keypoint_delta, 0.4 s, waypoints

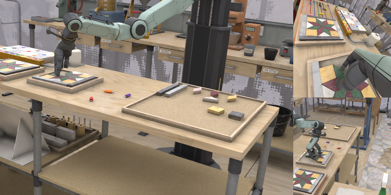R -389 486 1801, -8 95 -30, -31 27 91, 24, tips 20 26 149, 19 86 150, 8 53 90, -13 48 80. Base. Camera 535, 2 31 95, 100 -8 0

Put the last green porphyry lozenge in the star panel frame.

R500484502498501503501499495t500499500i500499500m500500500r500500499 B500500500
